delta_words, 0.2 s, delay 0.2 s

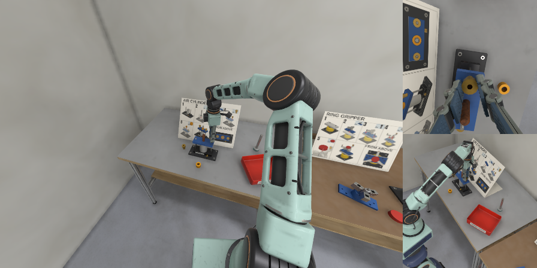R 63 551 588, 1 100 0, 12 0 -99, 25. Base. Camera 716, 0 67 75, 100 0 0

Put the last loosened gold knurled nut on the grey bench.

R up 4 near 1 ccw 46 close 4 B500500500
